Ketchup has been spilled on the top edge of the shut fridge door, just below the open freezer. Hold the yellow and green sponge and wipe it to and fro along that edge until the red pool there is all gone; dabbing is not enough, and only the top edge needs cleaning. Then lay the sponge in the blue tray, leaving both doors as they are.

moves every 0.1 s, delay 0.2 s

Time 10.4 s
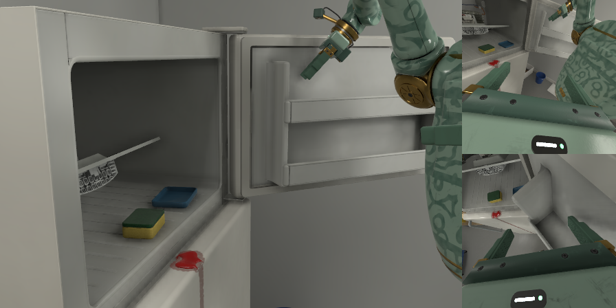C512 R552513545434575503510505599110e574447477 L574521382480519596598495521110e640557337

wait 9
R501496496500501499500
R502492489500501497500
R503485479500502495500
R502479469499503492500e503522455
R501477461499504489500e495536450
R498479457499505487500e488547454
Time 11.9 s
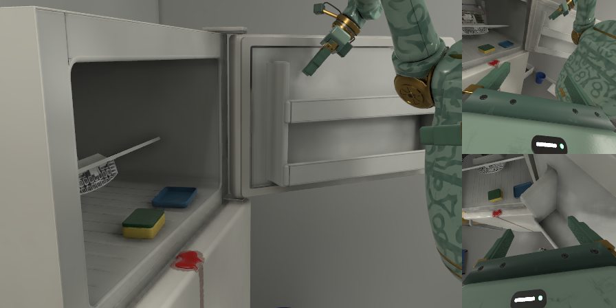C512 R553509540437577504512505599110e576450469 L574521382480519596598495521110e640557337

R491488457498505486500e476556464
R485498460498505487500e470560476 L500499501
R477511467499502492500e473559485
R470523474500498497500e479556490
R468532482500497500500e484553493
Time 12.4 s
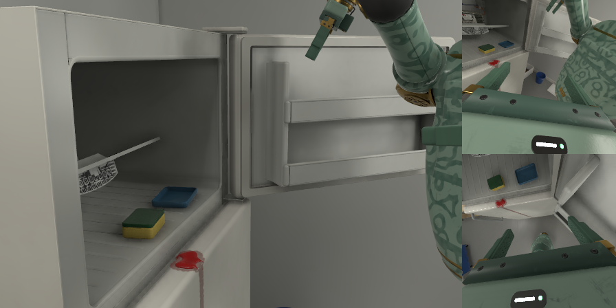C512 R550502517457590508523502597110e567477447 L574521382480519596598495521110e640557337

R468537488500497501500e486551499
R468539494499497501500e488549501
R468541498500497501500e491548504 Le501501500
R468541497
R467539495500498502500
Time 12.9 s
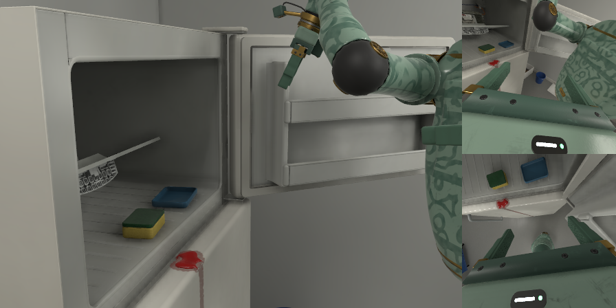C512 R533519508459591507519501598110e558507444 L574521382480519596598495521110e640557337

R466538493500498502500e501550510
R465536491500498501500e505545509
R464534488501498501500e507545512
R464532486501498502500e507544516
R463531484e505543522
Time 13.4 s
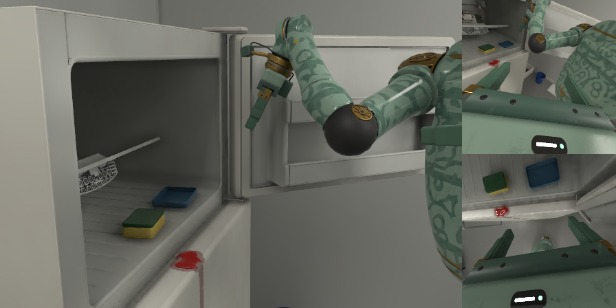C512 R515540505458591506516500599110e557534448 L574521382480519596598495521110e640557336

R462530482e504539526
R462528480499500500500e501534530
R462526478e499525527
R462525477e497517524
R462523476500500501500e495510522
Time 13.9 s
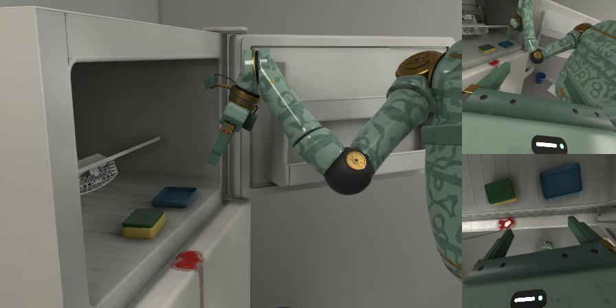C512 R494557495458591506514500599110e560555460 L574521382480519596598495521110e640557336

R462521475e492502516
R462519474
R464517474499500502500
R469514476
R478509483499500501500
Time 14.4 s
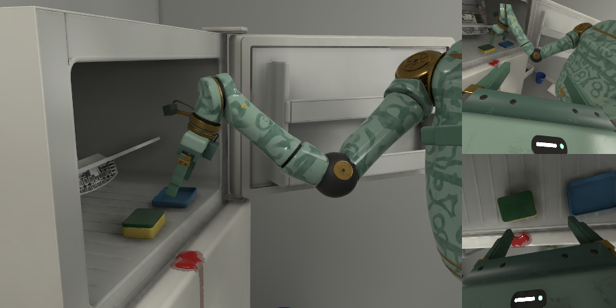C512 R473570482460591507515499599110e556557469 L574521382480519596598495521110e640557336

R486504490
R494501496
R498499499
hold
hold
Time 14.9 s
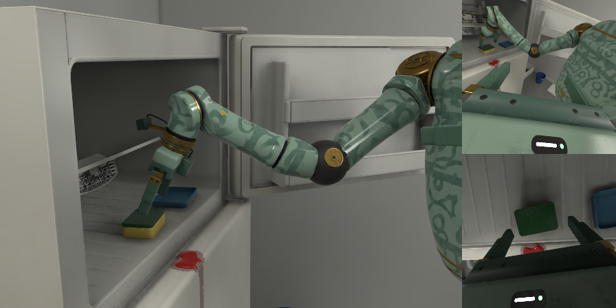C512 R463575473460591506515500599110e551552469 L574521382480519596598495521110e640557336

hold
hold
R501499501
R501499502
hold
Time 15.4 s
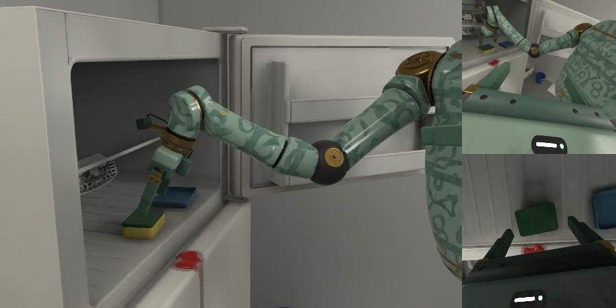C512 R462575473459591506515500599110e551552469 L574521382480519596598495521110e640557336

hold
hold
R497505500
R494512500
R492518500
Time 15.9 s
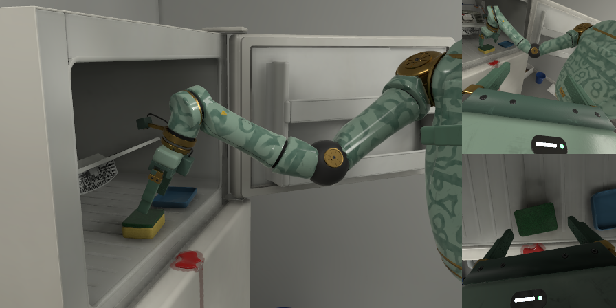C512 R463575474459591506515500599110e551552470 L574521382480519596598495521110e640557336

R490522500
R491520500500499501500
R494514500
R498507500
R500501499
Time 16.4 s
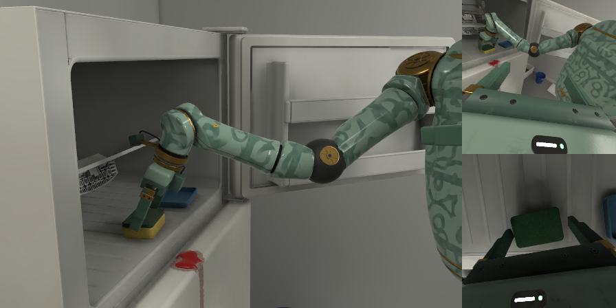C512 R458584473459591506514500599110e550551472 L574521382480519596598495521110e640557336

hold
R500500500500500500470
hold
hold
hold
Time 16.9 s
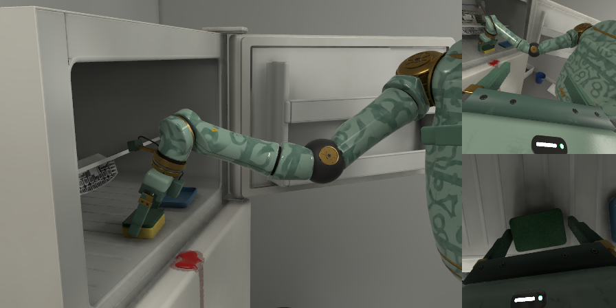C512 R457586473459591506514500599099e550551472 L574521382480519596598495521110e640557336

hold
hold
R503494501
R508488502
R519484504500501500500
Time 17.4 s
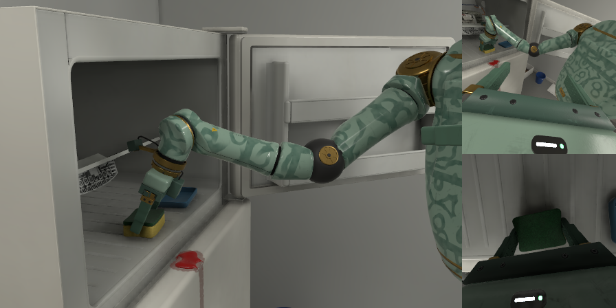C512 R457586473459591506514500599081e550551472 L574521382480519596598495521110e640557336

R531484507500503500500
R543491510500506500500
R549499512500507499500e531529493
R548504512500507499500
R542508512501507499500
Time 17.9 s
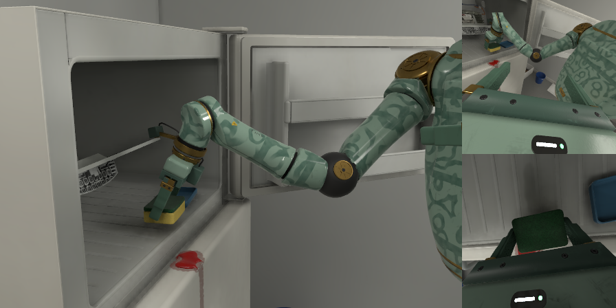C512 R470579476458590508519500598091e558559468 L574521382480519596598495521110e640557336

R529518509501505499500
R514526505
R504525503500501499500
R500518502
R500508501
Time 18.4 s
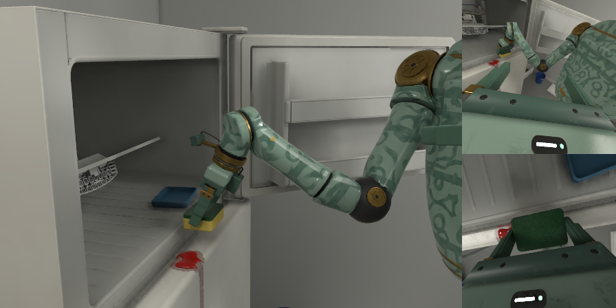C512 R489587481459591512528500596095e573571466 L574521382480519596598495521110e640557336

hold
R501500500
hold
R499500499
R495503491
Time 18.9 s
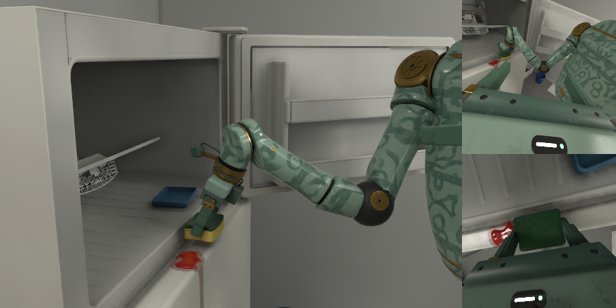C512 R489591481460591512528500596081e575573467 L574521382480519596598495521110e640557336

R491506481
R489504470e494494496
R488500462e490494500
R488499459e489491496
R488500457
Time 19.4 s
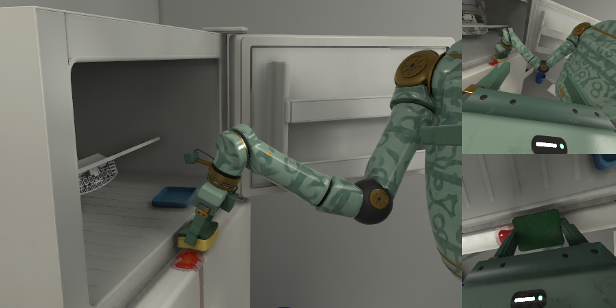C512 R485593473460591512528500596081e573571466 L574521382480519596598495521110e640557336

R488499457
R489499459
R491499467
R494499477
R500499498
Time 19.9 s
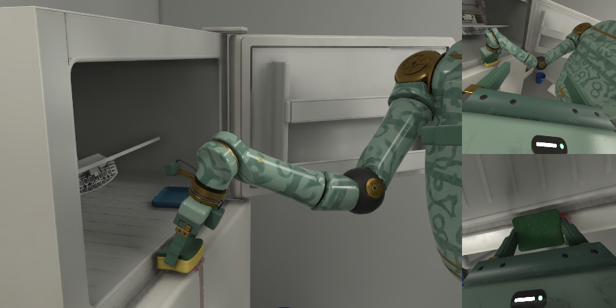C512 R478594450460591512528499596081e567563461 L574521382480519596598495521110e640557336

R506500520
R511500536
R513499545
R514499548
R513500547
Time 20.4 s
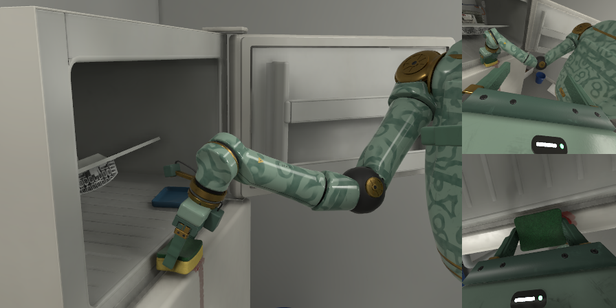C512 R479594453460591512528500596081e568565461 L574521382480519596598495521110e640557336

R511500540e506514517
R509500529
R503500509
R497501488
R493500473
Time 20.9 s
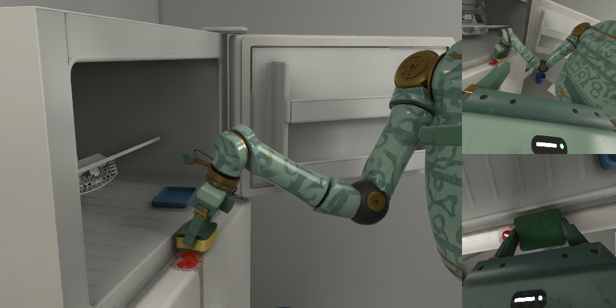C512 R486593475459591511528500596081e573573469 L574521382480519596598495521110e640557336

R491500467
R489499463
R489499462
R490499463
R491499465
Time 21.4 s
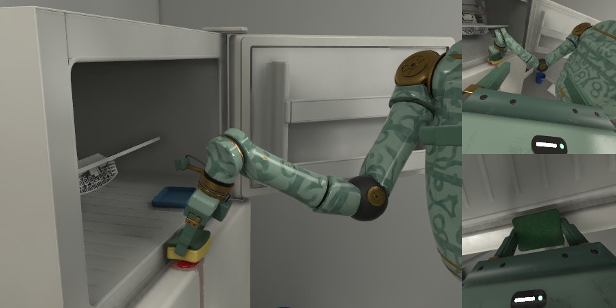C512 R481594461460591512528500596081e570568464 L574521382480519596598495521110e640557336

R492499471
R495499479
R500500497
R504500515
R508500527
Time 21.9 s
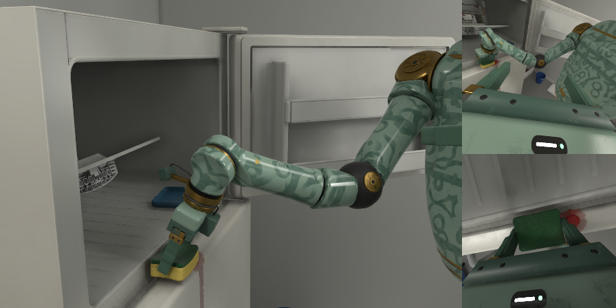C512 R477594444460591512528499596081e565560459 L574521382480519596598495521110e640557336

R510500533
R511500537
R511500540e508516516
R511499539e506514517
R510498536
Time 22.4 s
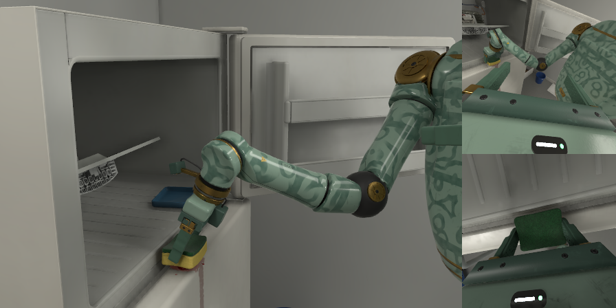C512 R481594458459591511528500596081e570567463 L574521382480519596598495521110e640557336

R509499530
R506500521
R501501503
R496501486
R493500473
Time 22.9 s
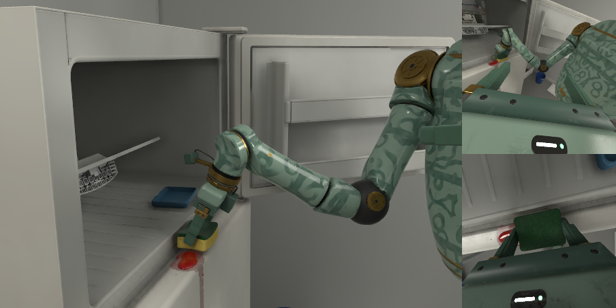C512 R486594476459591511528500596081e573573470 L574521382480519596598495521110e640557336

R491500466
R489499462
R489499461
R490498462
R490498464
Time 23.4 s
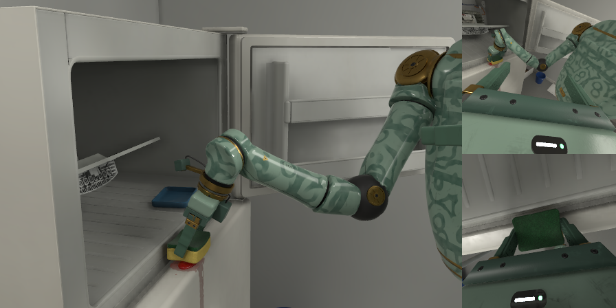C512 R481594461460591512528500596081e570568464 L574521382480519596598495521110e640557336

R492499470
R495500479
R500500497
R504500515
R508501528
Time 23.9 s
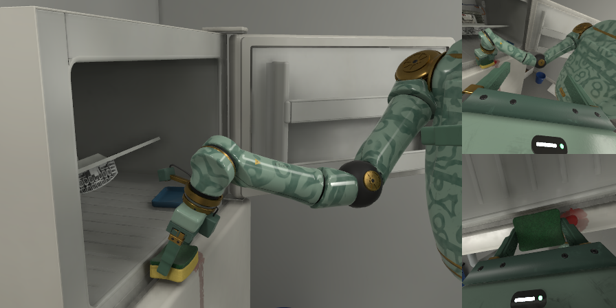C512 R476594444460591512528499596081e565559459 L574521382480519596598495521110e640557336

R510500536
R512500539
R512500541e508518516
R512498541
R511497538
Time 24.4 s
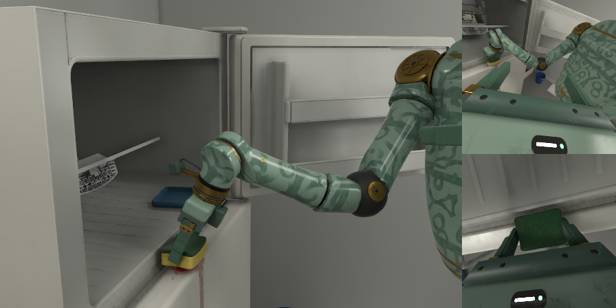C512 R481594458459591511528500596081e570567463 L574521382480519596598495521110e640557336

R509499532
R506501522
R501502503
R496501484
R492500471
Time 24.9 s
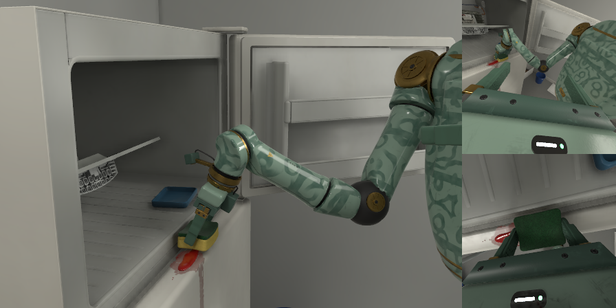C512 R486594476459591511528500596081e573574470 L574521382480519596598495521110e640557336

R490500464
R489500460
R488499458
R489497459
R490496461
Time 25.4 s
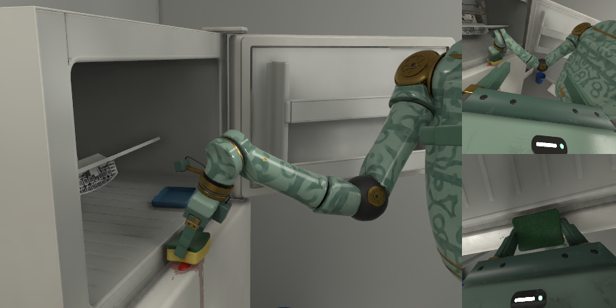C512 R481595461460591512528500596081e570568464 L574521382480519596598495521110e640557336

R491498468
R493500477
R499502496
R504502513
R508501525
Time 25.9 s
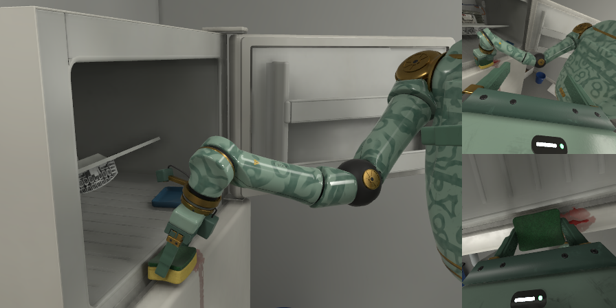C512 R476594442460591512528499596081e564558458 L574521382480519596598495521110e640557336

R510500531
R510500535
R511500538e508517515
R512500540
R511499540
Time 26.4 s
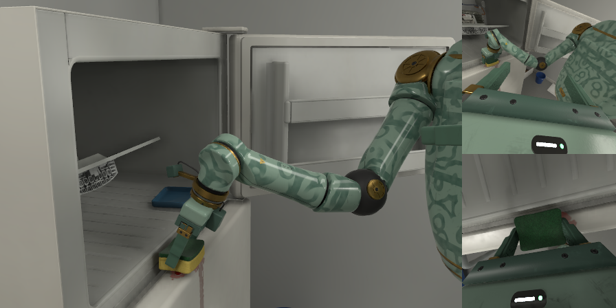C512 R480595455459591511528500596081e569566462 L574521382480519596598495521110e640557336

R511498538
R510496534
R508498528
R506501520
R503501512
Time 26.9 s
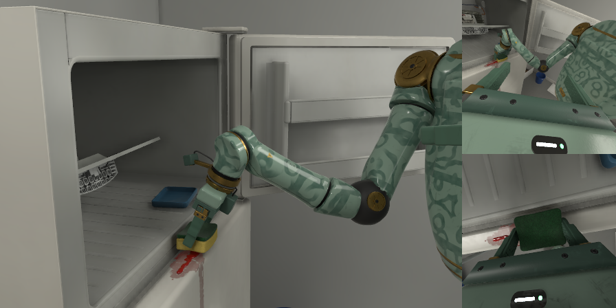C512 R486594475459591511528501596081e573573470 L574521382480519596598495521110e640557336

hold
hold
hold
hold
hold
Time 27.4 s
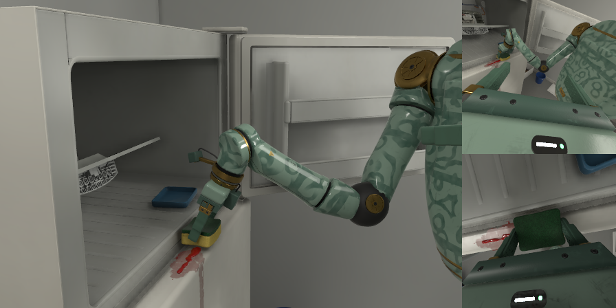C512 R487594481460591512528500596081e574575472 L574521382480519596598495521110e640557336

hold
hold
hold
R499501489
R496502477
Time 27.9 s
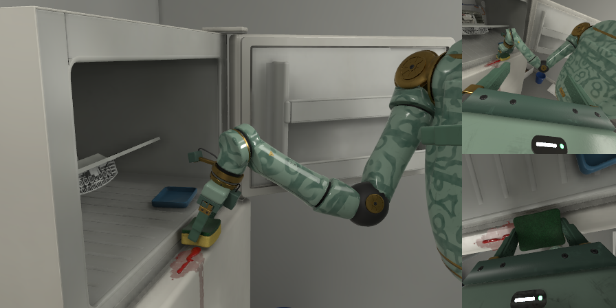C512 R487594481460591512528500596081e574575472 L574521382480519596598495521110e640557336

R492501468
R490500461
R488500457
R487499454
R488497455
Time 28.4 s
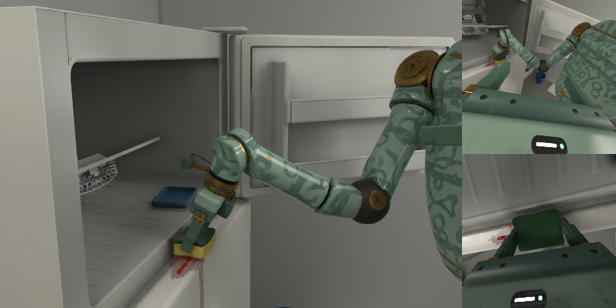C512 R484595468460591512528500596081e572571467 L574521382480519596598495521110e640557336

R489496459
R491498467
R493500476
R498501496
R503502517
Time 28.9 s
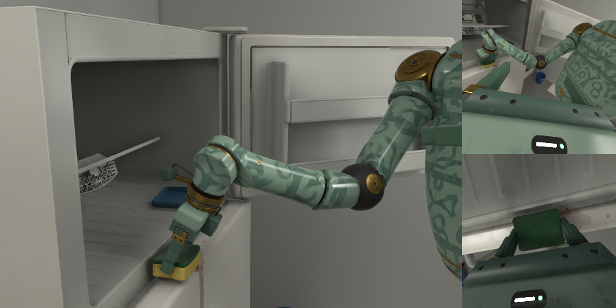C512 R477594445460591512528499596081e566561459 L574521382480519596598495521110e640557336

R508501532
R511500540e510520515
R513500544e510521518
R513499546
R513498545
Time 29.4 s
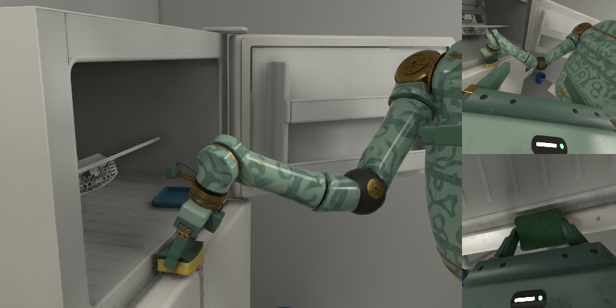C512 R479595454460591512528500596081e569565462 L574521382480519596598495521110e640557336

R512497542
R510499535
R508501525
R504502504
R499502483
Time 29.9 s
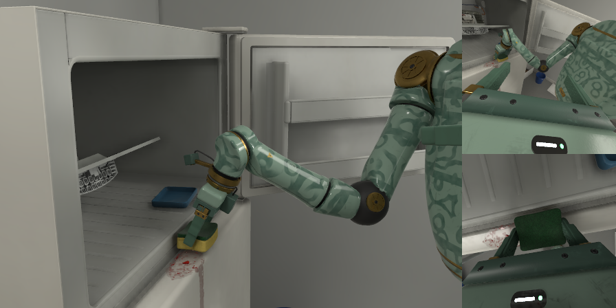C512 R486594477459591511528500596081e573574471 L574521382480519596598495521110e640557336

R494501467
R490500460
R488499456
R487499454
R487498454
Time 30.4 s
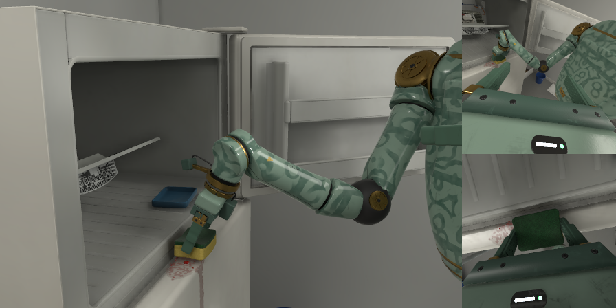C512 R484595467460591512528500596081e573571467 L574521382480519596598495521110e640557336

R488496458
R491497465
R493500475
R497501498
R502501519
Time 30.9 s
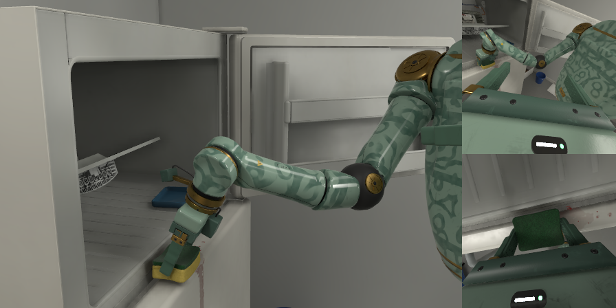C512 R477595444460591512528499596081e566560459 L574521382480519596598495521110e640557336

R507501534
R511500541
R513500545e511521518
R514500548e510520520
R514498548e508517518
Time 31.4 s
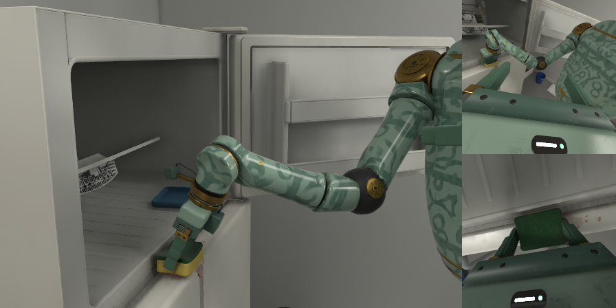C512 R479595454459591511528500596081e569565462 L574521382480519596598495521110e640557336

R513497544
R510499536
R508501525
R504502504
R500502481
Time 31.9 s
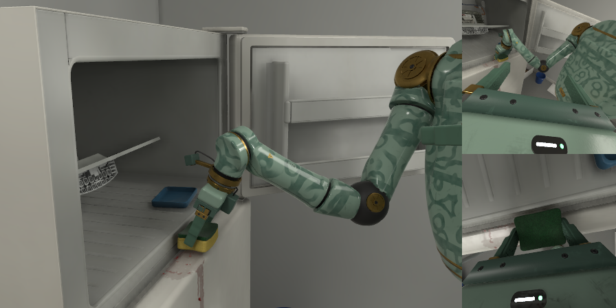C512 R486595477459591511528501596081e574574471 L574521382480519596598495521110e640557336

R494501466
R490500458
R487499453
R486499452
R487498452
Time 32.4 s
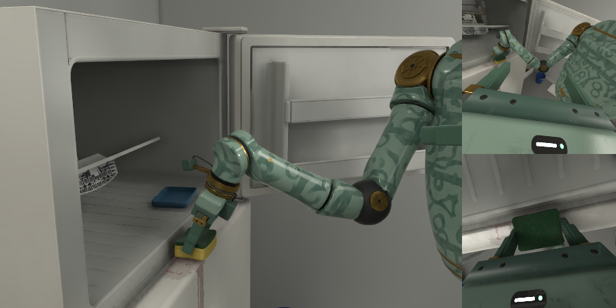C512 R484596467460591512528500596081e573571467 L574521382480519596598495521110e640557336

R488496456
R490497464
R493500474
R496501497
R500501519
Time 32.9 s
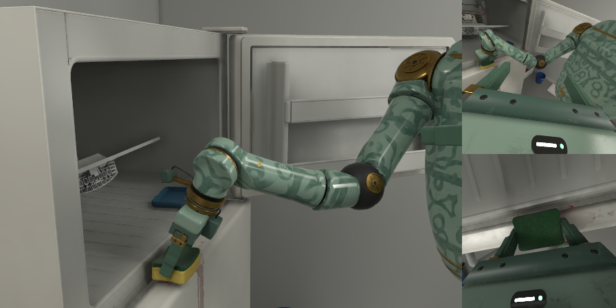C512 R477595443460591513528499596081e566560459 L574521382480519596598495521110e640557336

R507501535499500500500
R512501544
R514500549e513524519
R515500551
R514498550
